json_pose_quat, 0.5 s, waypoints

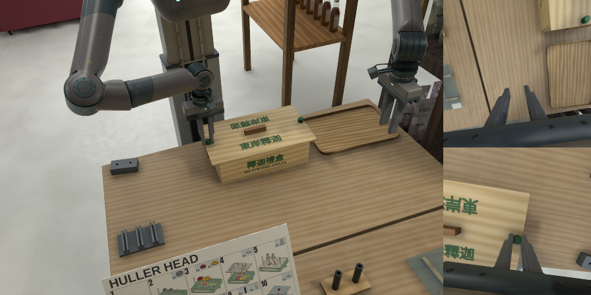R 363 -91 844, 0 -1 -100, -9 -100 1, 18. L 664 401 950, 0 0 -100, -99 11 0, 35. Base. Camera 1349 -340 1692, -72 22 -66, 35 93 -8
{"right": {"position": [0.363, -0.091, 0.844], "rotation": [0.003, 0.999, -0.047, -0.001], "gripper": 0.018}, "left": {"position": [0.664, 0.401, 0.950], "rotation": [0.000, 0.668, -0.744, 0.001], "gripper": 0.035}, "base": [0.000, 0.000, 0.000]}

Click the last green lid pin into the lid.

{"right": {"position": [0.364, -0.091, 0.854], "rotation": [-0.001, 0.999, -0.047, -0.001], "gripper": 0.030}, "base": [0.000, 0.000, 0.001]}
